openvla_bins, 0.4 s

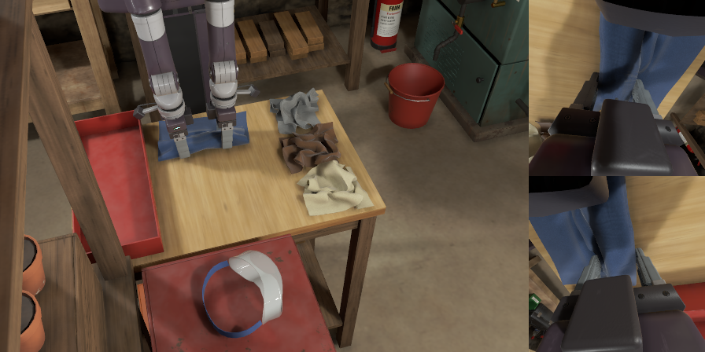R -228 -87 1519, 9 65 75, 25 72 -65, 64. L -112 -114 1539, -4 68 73, -24 -71 66, 62. Base. Camera 1874, -3 -68 -74

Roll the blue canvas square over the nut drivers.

128 128 128 129 128 128 166 128 128 128 127 127 128 168 128 128 128
